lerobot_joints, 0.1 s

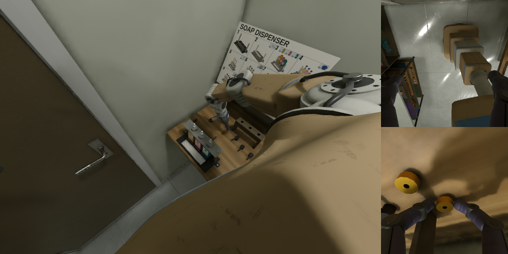R joints 57 32 -117 33 -56 -1 133, 312 -556 866, -20 -35 -91, 87 -50 0, 28, tips 0 -23 146, 0 22 146. L joints 143 21 -121 96 -84 56 -119, 332 230 1363, -18 0 -98, 0 -100 0, 126, tips 0 75 146, 0 -74 147. Torso joints 726. Base. Head -40 55. Camera 70 -47 1584, 44 -37 -82, -64 -77 0
{"right_j1.pos": 56.6, "right_j2.pos": 32.3, "right_j3.pos": -116.6, "right_j4.pos": 32.9, "right_j5.pos": -56.4, "right_j6.pos": -1.1, "right_j7.pos": 133.2, "right_grip.pos": 23, "right_thumb_x.pos": 0.0, "right_thumb_y.pos": -23.1, "right_thumb_z.pos": 146.0, "right_index_x.pos": 0.0, "right_index_y.pos": 21.9, "right_index_z.pos": 146.4, "left_j1.pos": 142.5, "left_j2.pos": 20.6, "left_j3.pos": -121.2, "left_j4.pos": 95.9, "left_j5.pos": -84.3, "left_j6.pos": 56.2, "left_j7.pos": -118.7, "left_grip.pos": 100, "left_thumb_x.pos": 0.0, "left_thumb_y.pos": 74.6, "left_thumb_z.pos": 146.0, "left_index_x.pos": 0.0, "left_index_y.pos": -74.0, "left_index_z.pos": 146.6, "t1.pos": 725.7, "forward.pos": 0.0, "left.pos": 0.0, "turn_left.pos": 0.0, "pan.pos": -40.0, "tilt.pos": 54.9}

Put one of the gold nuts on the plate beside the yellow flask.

{"right_j1.pos": 56.5, "right_j2.pos": 32.3, "right_j3.pos": -116.6, "right_j4.pos": 32.8, "right_j5.pos": -56.2, "right_j6.pos": -1.2, "right_j7.pos": 133.3, "right_grip.pos": 7, "right_thumb_x.pos": 0.0, "right_thumb_y.pos": -18.9, "right_thumb_z.pos": 146.0, "right_index_x.pos": 0.0, "right_index_y.pos": 17.8, "right_index_z.pos": 146.4, "left_j1.pos": 142.5, "left_j2.pos": 20.5, "left_j3.pos": -121.2, "left_j4.pos": 95.8, "left_j5.pos": -84.3, "left_j6.pos": 56.2, "left_j7.pos": -118.7, "left_grip.pos": 100, "left_thumb_x.pos": 0.0, "left_thumb_y.pos": 74.6, "left_thumb_z.pos": 146.0, "left_index_x.pos": 0.0, "left_index_y.pos": -74.0, "left_index_z.pos": 146.6, "t1.pos": 725.6, "forward.pos": -0.1, "left.pos": -0.1, "turn_left.pos": 0.0, "pan.pos": -39.9, "tilt.pos": 54.9}
